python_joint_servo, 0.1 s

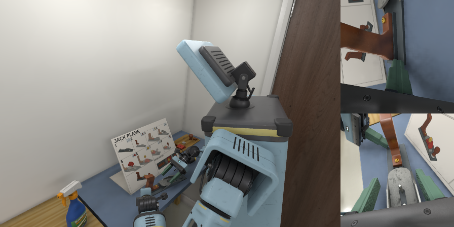R joints -6 24 -17 124 -126 52 -43, 323 -92 52, 43 75 -50, 86 -50 0, 66. L joints 25 40 -55 113 -143 33 -92, 381 59 20, 45 -69 -57, -31 48 -82, 0. Torso joints 509. Base. Camera 20 701 760, 34 -87 -36, -92 -38 6
right.servo_j([-0.110, 0.419, -0.291, 2.172, -2.192, 0.901, -0.745])
right.gripper.move(0.066)
left.servo_j([0.445, 0.695, -0.959, 1.971, -2.499, 0.579, -1.602])
left.gripper.move(0.000)
torso.move(0.509)
base.move(0.000, 0.000, 0.000)

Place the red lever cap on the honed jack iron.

right.servo_j([-0.158, 0.503, -0.197, 2.280, -2.125, 0.964, -0.711])
left.servo_j([0.445, 0.692, -0.961, 1.965, -2.500, 0.583, -1.603])
